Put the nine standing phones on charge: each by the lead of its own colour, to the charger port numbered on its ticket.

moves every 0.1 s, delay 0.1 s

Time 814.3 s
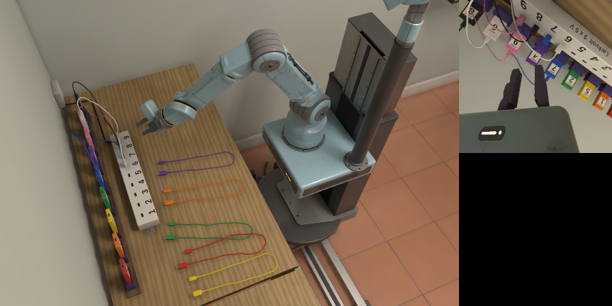C554 R431790478426568504552560440024e528699476

R522522474476524488500
R521526477479522486500
R520531478482519484500
R518535481485516483500
R514534486490511484500
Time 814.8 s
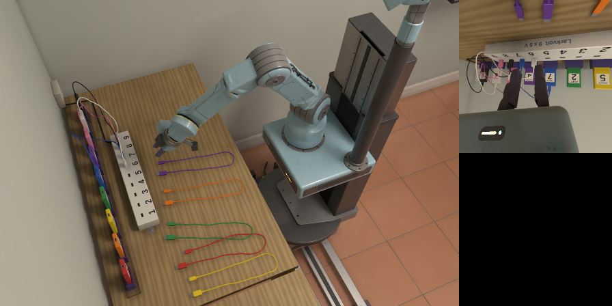C554 R444803464447585500526516405024e530703466

R511530490494507486500
R508521494496503491500
R504513497498501495500
R502505500
R501502500500500499500
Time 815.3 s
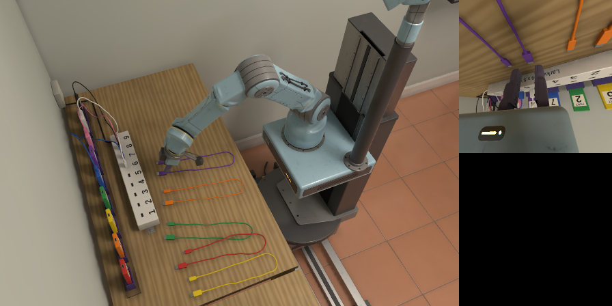C554 R449817459465594495515500401024e522710463

hold
hold
R498502500e498503497
R496506500500499500500e495505498
R494512501500498500500
